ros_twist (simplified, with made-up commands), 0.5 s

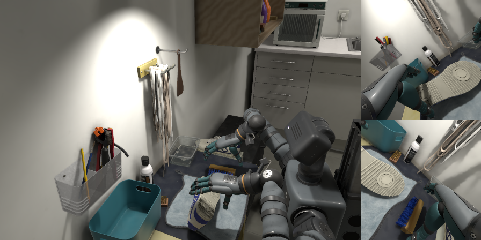R 344 -128 83, 7 -1 -100, 100 -7 7, 96, tips 15 -25 116, 21 118 117, 4 119 118, -13 119 114, -28 114 95. L 373 116 119, 43 -8 -90, -89 16 -43, 96, tips 15 12 123, 21 -106 124, 4 -106 125, -13 -107 122, -28 -104 102. Camera 317 808 766, 18 -87 -46, -98 -19 -3

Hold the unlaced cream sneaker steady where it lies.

right_twist: {linear: {x: 0.003, y: 0.000, z: -0.079}, angular: {x: 0.00, y: 0.00, z: 0.00}}
right_gripper: {position: 0.096}
right_thumb: {thumb_x: 0.000, thumb_y: 0.000, thumb_z: 0.000}
right_index: {index_x: 0.000, index_y: 0.000, index_z: 0.000}
right_middle: {middle_x: 0.000, middle_y: 0.000, middle_z: 0.000}
right_ring: {ring_x: 0.000, ring_y: 0.000, ring_z: 0.000}
right_little: {little_x: 0.000, little_y: 0.000, little_z: 0.000}
left_twist: {linear: {x: 0.032, y: -0.002, z: -0.074}, angular: {x: 0.00, y: 0.00, z: 0.00}}
left_gripper: {position: 0.089}
left_thumb: {thumb_x: 0.000, thumb_y: -0.015, thumb_z: 0.003}
left_index: {index_x: 0.000, index_y: 0.013, index_z: 0.003}
left_middle: {middle_x: 0.000, middle_y: 0.012, middle_z: 0.000}
left_ring: {ring_x: 0.000, ring_y: 0.016, ring_z: 0.000}
left_little: {little_x: 0.000, little_y: 0.008, little_z: 0.005}
